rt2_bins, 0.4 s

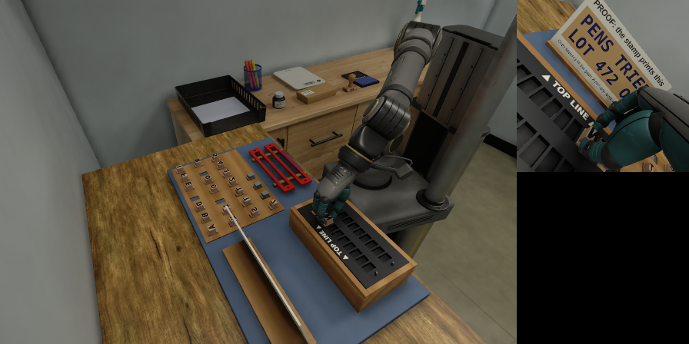R 371 270 96, 4 1 -100, 97 25 4, 1, tips 18 26 104, 18 51 105, 4 28 69. Base. Camera 601 609 550, -19 -73 -65, -96 27 -1

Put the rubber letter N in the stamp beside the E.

0 128 128 128 128 128 128 197 132 113 128 128 142 128 128 128 128 128 128 128
